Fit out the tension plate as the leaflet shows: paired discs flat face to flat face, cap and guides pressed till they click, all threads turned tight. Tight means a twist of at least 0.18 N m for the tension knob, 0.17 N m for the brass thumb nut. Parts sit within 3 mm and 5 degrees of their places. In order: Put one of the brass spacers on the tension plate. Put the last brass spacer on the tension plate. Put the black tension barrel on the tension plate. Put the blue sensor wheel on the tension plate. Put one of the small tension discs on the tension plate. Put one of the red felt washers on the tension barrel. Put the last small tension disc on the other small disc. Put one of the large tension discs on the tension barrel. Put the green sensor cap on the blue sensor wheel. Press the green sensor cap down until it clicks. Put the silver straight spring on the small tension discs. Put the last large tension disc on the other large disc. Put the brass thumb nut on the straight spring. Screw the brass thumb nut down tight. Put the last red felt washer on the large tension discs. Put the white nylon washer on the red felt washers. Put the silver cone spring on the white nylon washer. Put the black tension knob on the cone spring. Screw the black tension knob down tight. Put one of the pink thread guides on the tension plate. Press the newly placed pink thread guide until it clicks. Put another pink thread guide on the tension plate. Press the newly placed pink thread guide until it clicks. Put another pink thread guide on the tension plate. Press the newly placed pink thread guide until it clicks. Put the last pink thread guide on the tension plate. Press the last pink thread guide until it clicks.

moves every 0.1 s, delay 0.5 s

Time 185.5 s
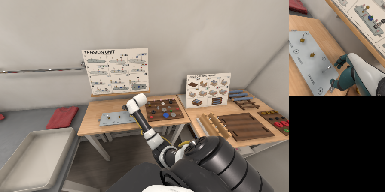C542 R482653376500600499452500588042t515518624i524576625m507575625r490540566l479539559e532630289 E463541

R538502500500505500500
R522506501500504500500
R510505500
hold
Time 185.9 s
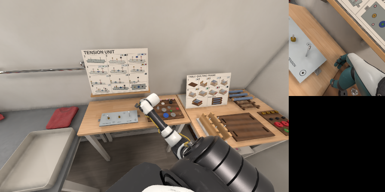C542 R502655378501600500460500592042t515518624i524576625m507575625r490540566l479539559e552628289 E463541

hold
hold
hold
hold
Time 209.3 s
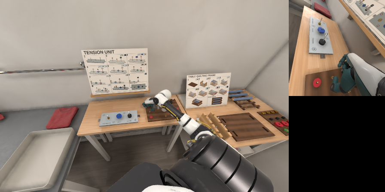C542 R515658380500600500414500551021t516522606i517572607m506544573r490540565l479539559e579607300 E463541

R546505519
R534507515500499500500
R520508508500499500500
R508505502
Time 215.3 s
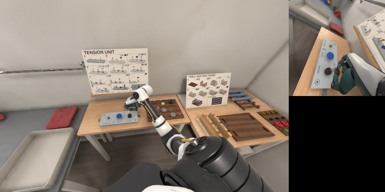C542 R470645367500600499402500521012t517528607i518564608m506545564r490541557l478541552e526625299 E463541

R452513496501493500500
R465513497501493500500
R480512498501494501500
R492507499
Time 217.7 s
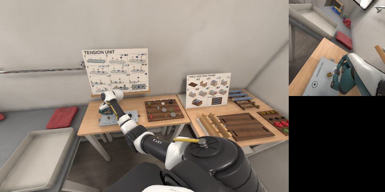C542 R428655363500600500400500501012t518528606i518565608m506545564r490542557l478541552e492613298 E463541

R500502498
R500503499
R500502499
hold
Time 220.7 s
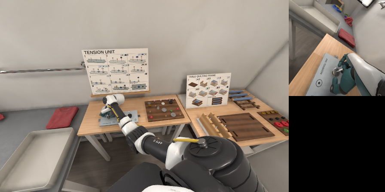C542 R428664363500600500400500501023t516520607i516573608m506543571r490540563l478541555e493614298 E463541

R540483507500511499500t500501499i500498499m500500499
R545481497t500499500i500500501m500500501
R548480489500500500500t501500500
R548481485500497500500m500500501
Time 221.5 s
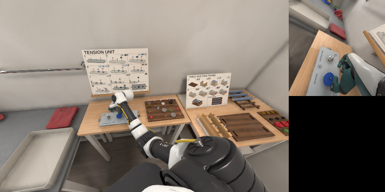C542 R450652365500600500402500522019t517523606i517570608m506543575r490540566l478539559e509624294 E463541

R551507504499495500500
R551509506499496500500
R551510505500496500500
R551511504500496500500
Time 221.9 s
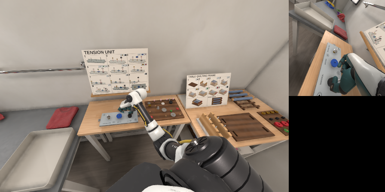C542 R472648362500600501401500515019t517523606i517570607m506543575r490540566l478539559e533627296 E463541

R549513503500496500500
R545515503500496500500
R533515501500497500500
R518513500500497500500
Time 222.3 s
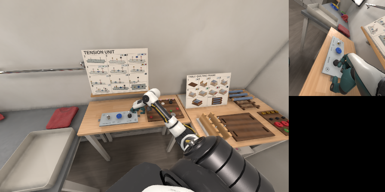C542 R494652364500600500400500509019t517523606i517570607m506543575r490540566l478539559e561619299 E463541

R507508499
hold
hold
hold
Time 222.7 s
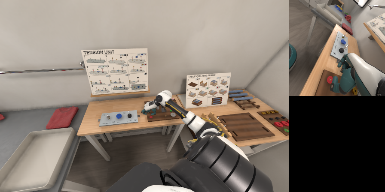C542 R512659365500600500400500503019t517523606i517570607m506543575r490540566l478539559e578607300 E463541

hold
R499499500
hold
hold
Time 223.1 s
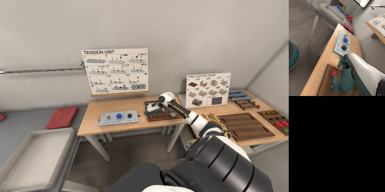C542 R514661365500600500400500501019t517523606i517570607m506543575r490540566l478539559e579606300 E463541

hold
R498502499
R498506500
R499508500
R499508500
R499507499
R499505499t500505500i501495500
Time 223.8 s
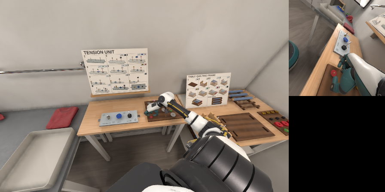C542 R514662365500600500400500501019t517523606i517570607m506543575r490540566l478539559e578607300 E463541

R500502499
R500500499
Rt500502500i500495500
hold
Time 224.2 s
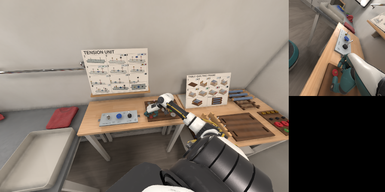C542 R514666366500600500400500501019t517523606i517570607m506543575r490540566l478539559e576610299 E463541

Rt500502500i500496500
Rt500499500i500499500
Rt500502499i500498499m500500498r500500498l501501499
Rm500500497r500500497l501501497
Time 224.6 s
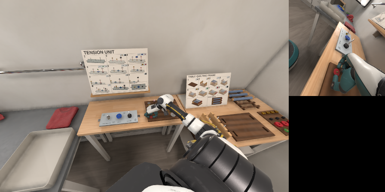C542 R514667366500600500400500501012t517528606i518565607m506543575r490540566l478539559e575611298 E463541

Rt501504499i501496499m500500497
Rm500500497r500500497l500500498
Rm500500497r500500497l500500498
Ri500495498m500500497l500500498
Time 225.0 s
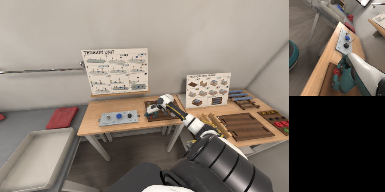C542 R514667366500600500400500501011t517528606i518563608m506543575r490540566l478539559e575611298 E463541

Rt500503498m500500497r500500497l501501498
hold
R499498500m500500497r500501498l500501498
R499488499
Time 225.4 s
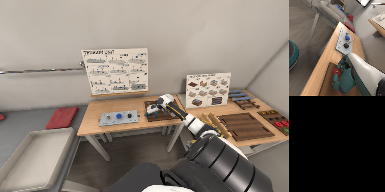C542 R514667366500600500400500501009t518529607i518563608m506543571r490540562l479540556e575610298 E463541

R499479499
R498481500500503500500i501495498m500501499r500501499
R494488500500508500500
R485490500500512500500
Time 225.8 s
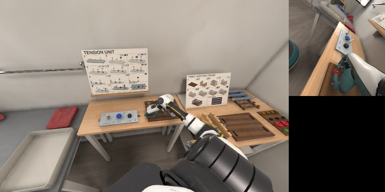C542 R514667366500600500400500501009t518529606i518563608m506543567r490540559l479541554e575610299 E463541

R477489501500515500500
R470488502500517500500
R467488502500518500500
R467487502500518500500
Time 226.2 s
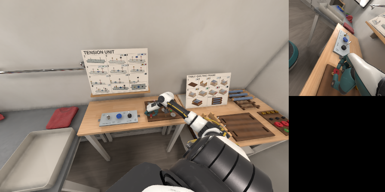C542 R514661366500600500400500503009t518530606i518563608m506544565r490541558l478541553e578607300 E463541

R468487502500517500500
R469488502501517499500
R468489501501518499500
R468489501500518500500
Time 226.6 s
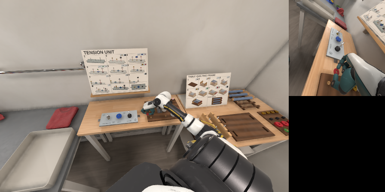C542 R503656367500600499404500527009t518530606i518563609m506544565r490541558l478541552e570616297 E463541

R467489502500517500500t499501500i501495497r500501500
R467490502501517499500
R468491500501517499500
R475497499500516499500
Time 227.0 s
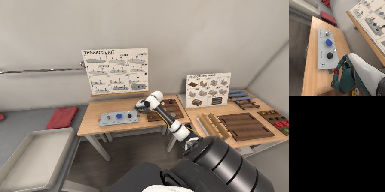C542 R491652368500600499413500549009t518530606i518563609m506544565r490541558l478541552e556624294 E463541

R484503499500514499500
R493504499501508500500
R498501499501503500500
hold
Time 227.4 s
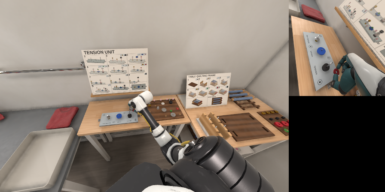C542 R476648369500600499431500572009t518530607i518563608m506544565r490542558l478541553e525631288 E463541

hold
hold
R500501499
R500502499
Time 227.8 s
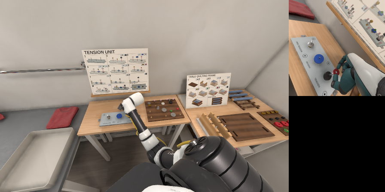C542 R470649369500600500444500583009t518529607i518563608m506544565r490542558l478541553e518631284 E463541

R500503499
R500503499
R500503499
R500503499t499503497
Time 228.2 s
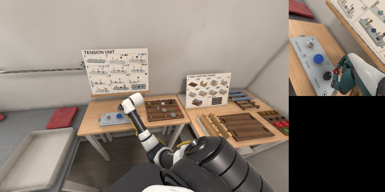C542 R470649369500600500444500583009t518529607i518563608m506544565r490542558l478541553e517631284 E463541

R500501499
hold
hold
R500508499
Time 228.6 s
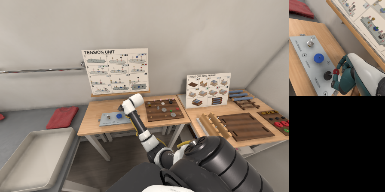C542 R470651369500600500444500583010t518529607i518563608m506544565r490542558l478541553e518631284 E463541

R500518499
R499523499
R499522499
R500517499
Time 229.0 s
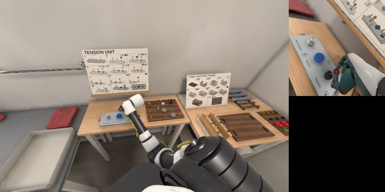C542 R470652369500600500444500583010t518529607i518563608m506544565r490542558l478541553e518631284 E463541

R500511499t500502499i501496499
R500505499t500501500i500499500
R499501499t500499500i500501500
Rt500497500i500504500
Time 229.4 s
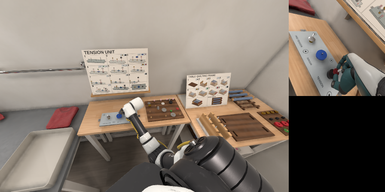C542 R470661369500600500444501583009t517530607i518563608m506544565r490542558l478541553e519632281 E463541

Rt499494500i499506500
R500499499i499506500m500499504r500498503l500499502
Rm500500506r500497504l501498503
Rm500499507r500499506l500499505
